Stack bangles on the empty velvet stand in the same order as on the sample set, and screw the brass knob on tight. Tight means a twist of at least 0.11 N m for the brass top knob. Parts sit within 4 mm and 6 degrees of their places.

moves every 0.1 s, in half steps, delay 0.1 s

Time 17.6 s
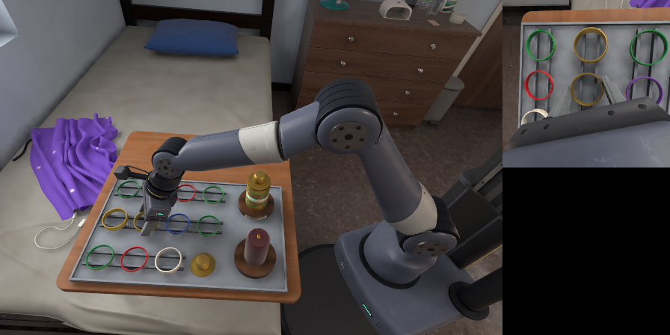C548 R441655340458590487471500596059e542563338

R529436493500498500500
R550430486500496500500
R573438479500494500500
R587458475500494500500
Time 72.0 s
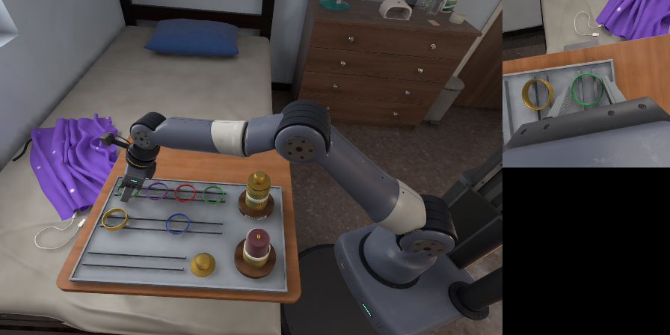C548 R424653365454589494488500599059e531579349

R571464462500492500500
R585466455500490500500
R590470452500490500500
R592470453500490500500
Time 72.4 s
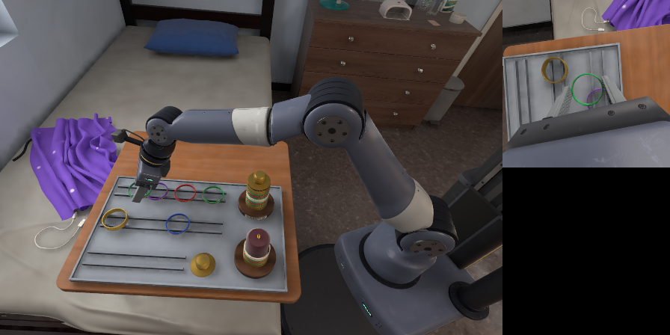C548 R439646357454589492482500598059e545561344

R589470456500490500500
R587472455500490497500
R589472453500488497500
R589472453500488500500
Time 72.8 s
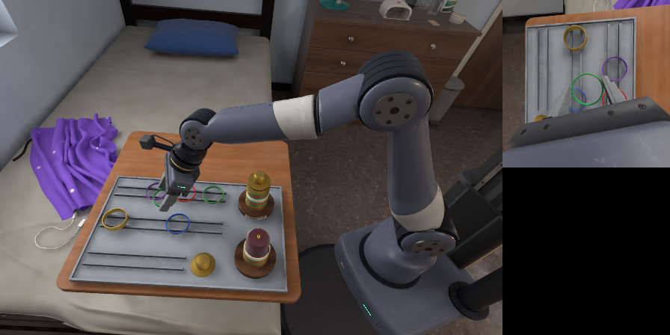C548 R458640347455589489475500597059e561549339

R590472454500490500500
R587472455498490499500
R586472454500490497500
R587472455500490497500
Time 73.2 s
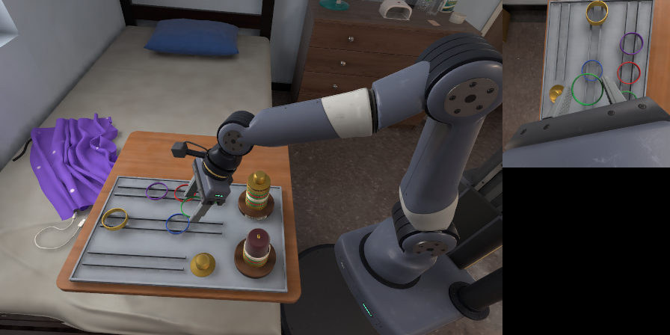C548 R477634337456588485468500595059e580541334

R587472455500490500500
R587472455500490500500
R587472455500488500500
R582476458498490499500
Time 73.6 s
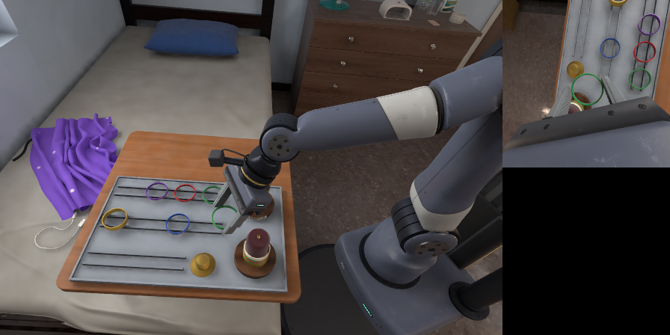C548 R497628327457588482461499592059e600538331

R570484464500492497500
R548500475500494497500
R527512486498496499500
R511512493
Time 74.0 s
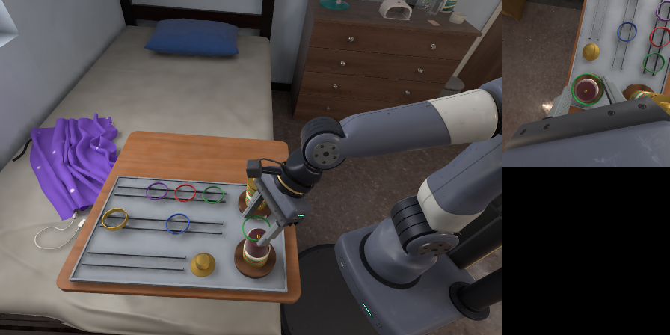C548 R510626320459589480456500590059e611538330

hold
hold
hold
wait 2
R497502503
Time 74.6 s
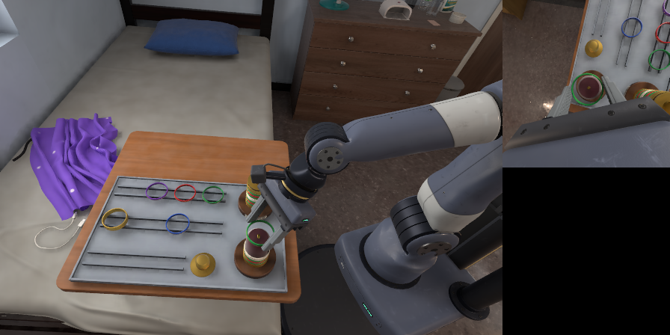C548 R511627319459589479455500589059e611538330

hold
hold
hold
R500512500
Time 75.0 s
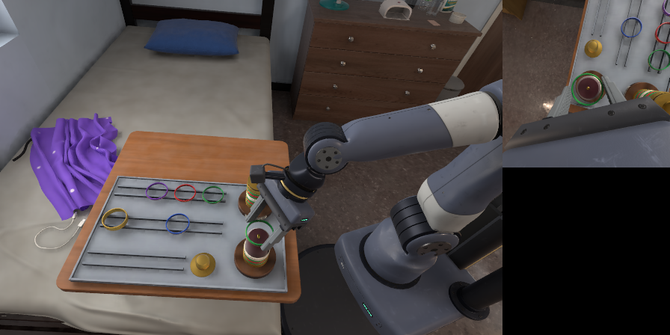C548 R510627320459589479455500589059e610538330

R500524500
R500532500
R500532500
R500536500
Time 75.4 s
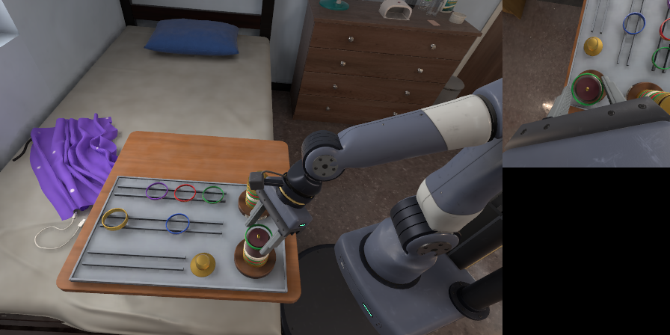C548 R510634320459589479455500590059e607538330

R500534500
R500530500
R500522500
R500510500
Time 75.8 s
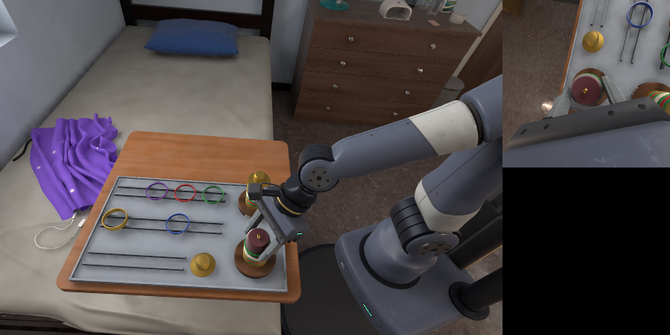C548 R510640320459589479456500590059e602538330

hold
R502500501
hold
R500500500500500500515
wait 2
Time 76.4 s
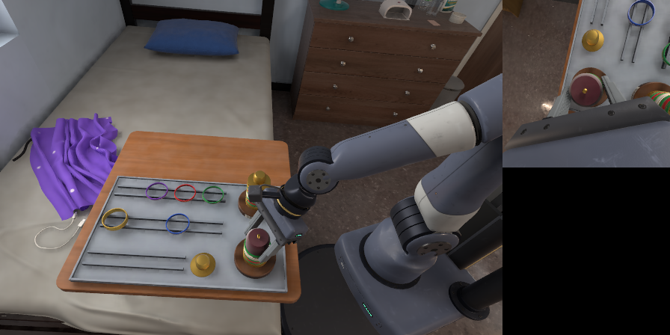C548 R510641320459589479456500590067e602538330

hold
hold
hold
R502478501
R499454502
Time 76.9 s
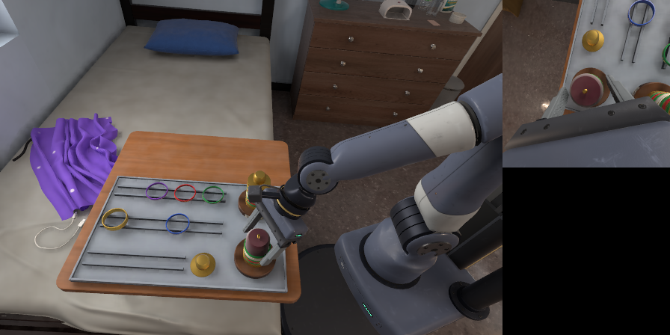C548 R510640319459589479455500590074e603538330

R496428505
R487418513500502500500
R464448535500508500500
R441496555501512498500
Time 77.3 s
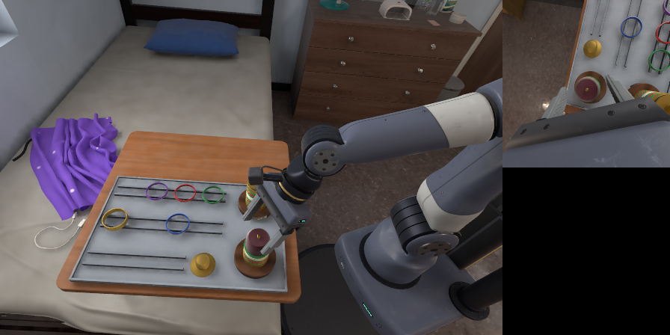C548 R508625322458588480457500590074e608538330

R430528565501514498500
R431538567501514498500
R431542567501514498500
R429542566501514498500
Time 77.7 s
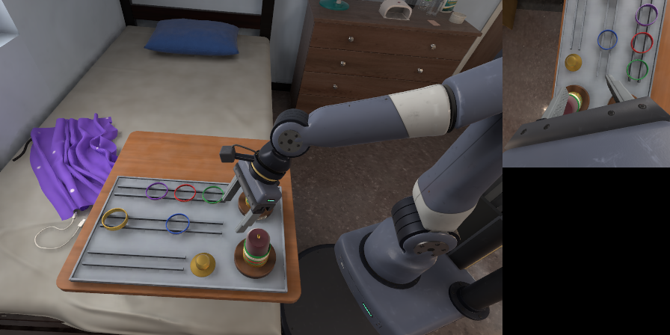C548 R493631336458589485466500594074e589539333

R429544566501514498500
R431544567500516500500
R431544567500516500500
R431542567503514500500
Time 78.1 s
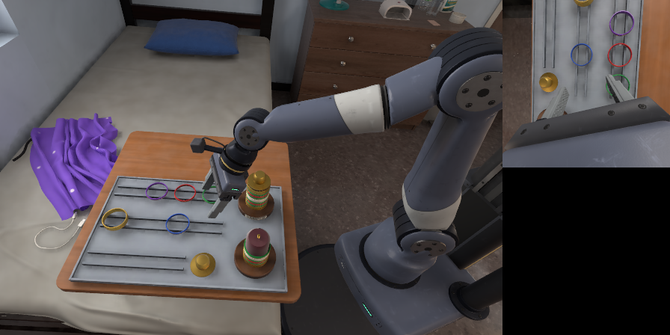C548 R478640350458590489476501597074e571545339

R433540564503514500500
R441536555502514501500
R456526542500510500500
R473516527500506500500
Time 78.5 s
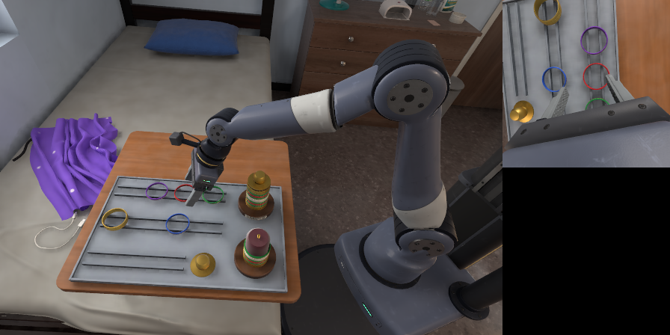C548 R464649363458590494486500599074e558552345

R486508514
hold
hold
hold
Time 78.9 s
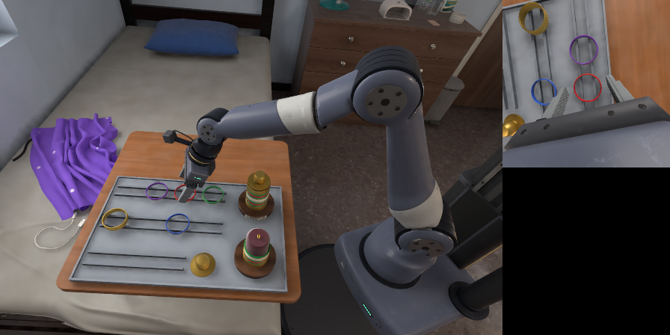C548 R462651365458591495488500599074e556554346

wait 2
R503496500
hold
R503498500
hold
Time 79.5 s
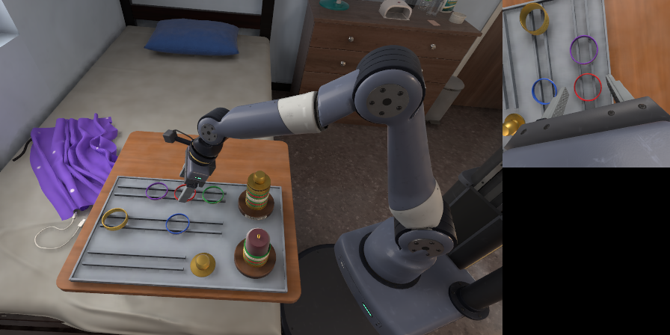C548 R462650365458590495488500599074e556554346

hold
R500512497
R498522496
R500526497501502498500
R500520500501502498496
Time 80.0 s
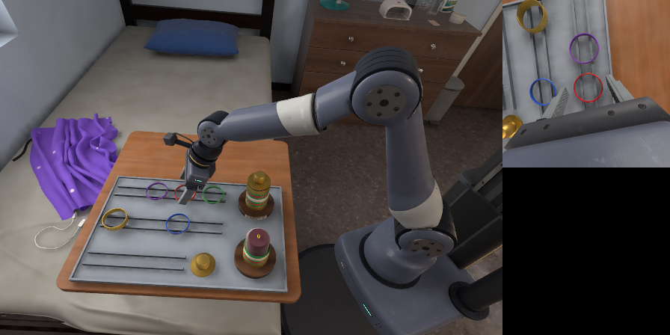C548 R462653365458590495488500599074e555554346

R500514500500500500500
hold
hold
hold
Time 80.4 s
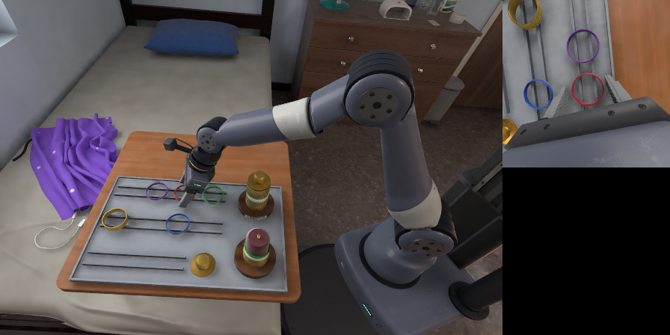C548 R461656365458591495488500599070e553556347

R503498500500500500492
hold
R501500498500500500492
R500500500
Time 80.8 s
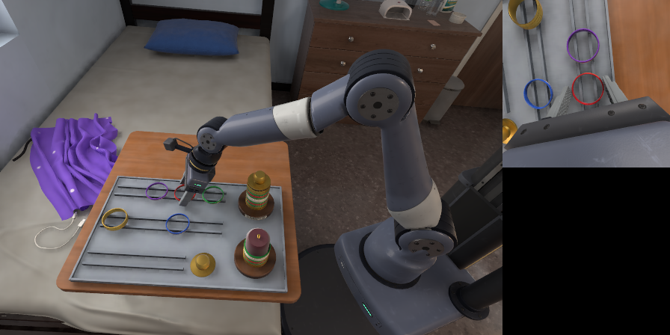C548 R462656365458591495488500599060e553555347

hold
hold
R503500500500500500493
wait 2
R500500500
R500500500500500500504
R501488498
R505466497
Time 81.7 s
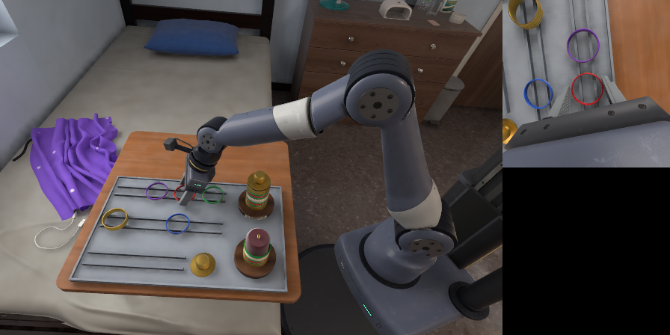C548 R462656365458591495488500599059e554555346

R516442487502496501500
R534428471502492501500
R554430451500490500500
R567448439498486499500
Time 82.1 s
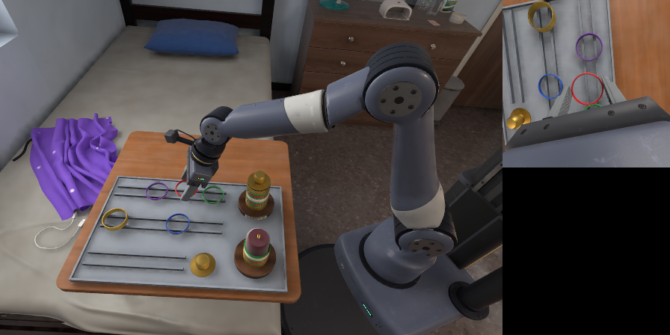C548 R466643360458590494485499599059e565548342

R575462432498484499500
R578468429498484499500
R578468429500484500500
R579468427500484500500
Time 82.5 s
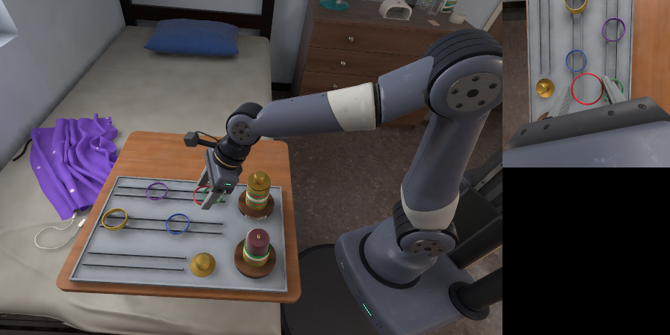C548 R483635345459590489474499596059e582541335

R578468429498484499500
R576468430498484499500
R575472432498484499500
R573476435498484499500
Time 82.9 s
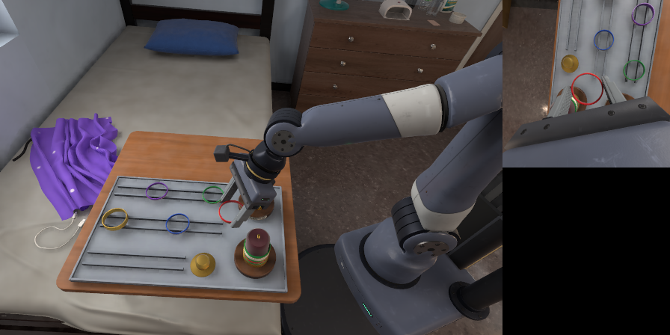C548 R500628330460590485462499593059e601538331

R557486448498488499500
R535504466498492499500
R517514483
hold
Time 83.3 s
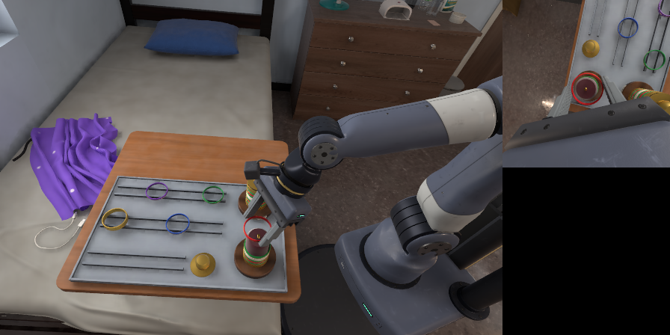C548 R510627320462590481455500589059e609538330

hold
R500500500
hold
R500508500
R499524502
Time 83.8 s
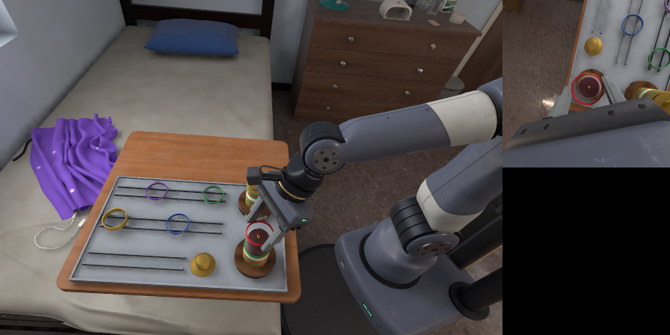C548 R511628319462590481455500589059e609538330

R499536502
R502542501
R502538501
R500534500
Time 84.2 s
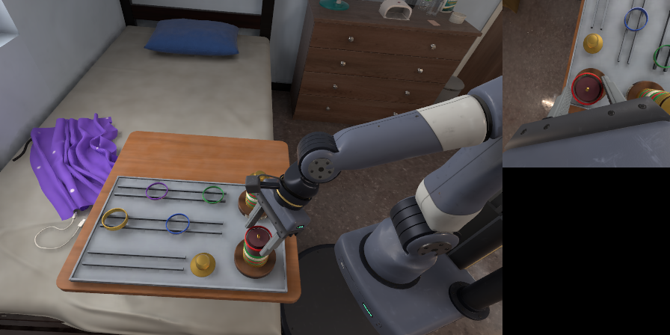C548 R510635320462590481455500589059e604538330

R500522500
hold
R502502501
hold
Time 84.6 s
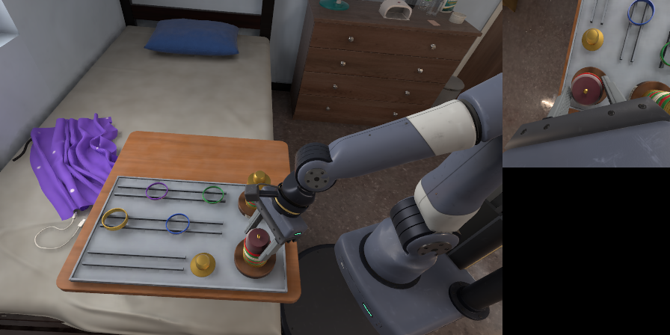C548 R510639320462590481455500589059e602538330

hold
R500500500500500500515
hold
hold
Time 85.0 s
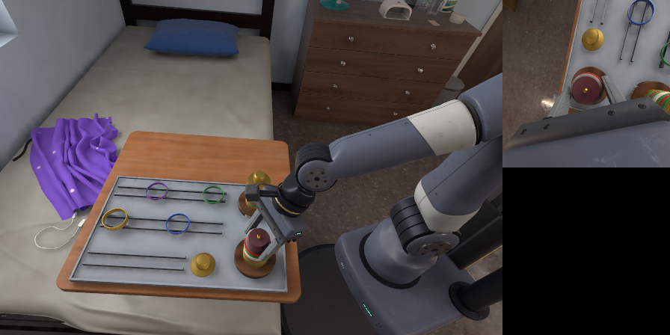C548 R510639320462590481455500589066e602538330

hold
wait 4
R499500502
hold
hold
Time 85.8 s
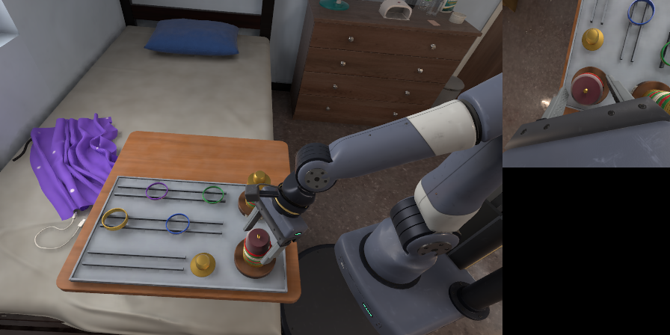C548 R510639320462590481455500589074e602538330

R500500500
hold
R500498500
R500478500
R499454502
R495428509501502498500
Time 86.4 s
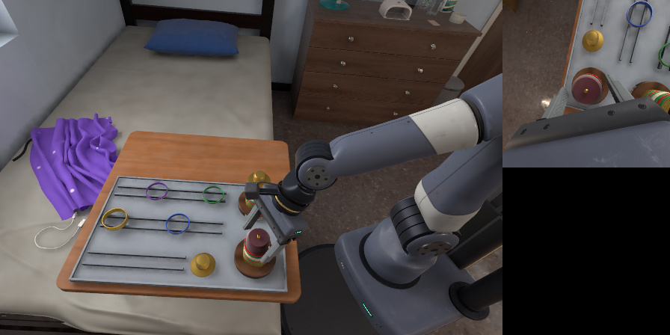C548 R510635320462590481455500589074e605538330

R489416520501504498500
R471448546501510496500
R453496575502516491500
R443530587503518490500
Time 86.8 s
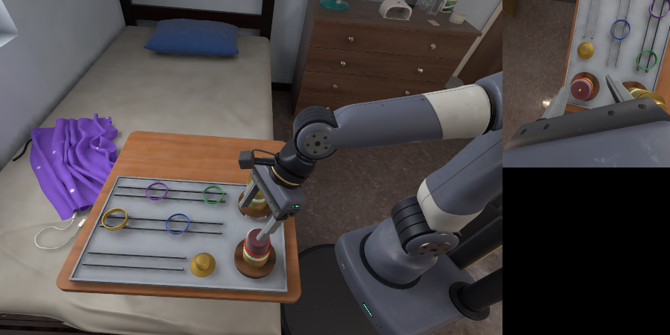C548 R504624329464592484461501592074e603538331

R442540589505520491500
R444542589505520491500
R446542587505520491500
R444542589505520491500
